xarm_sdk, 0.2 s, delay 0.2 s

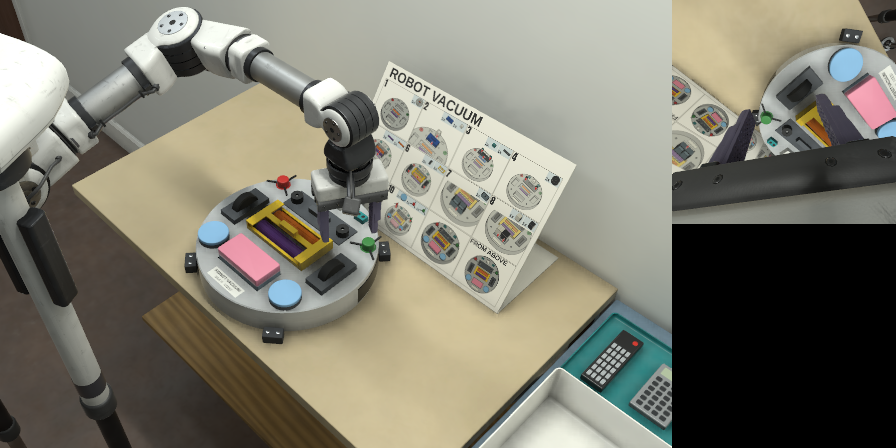R 415 -513 1005, 0 0 -100, -59 81 0, 70. Base. Camera -394 -817 1906, 65 26 -72, 37 -93 0
arm.set_servo_cartesian([414.7, -513.3, 1004.7, -179.9, -0.1, -143.8])
arm.set_gripper_position(542)
base.move(0.0, 0.0, 0.0)

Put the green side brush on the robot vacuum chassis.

finish()
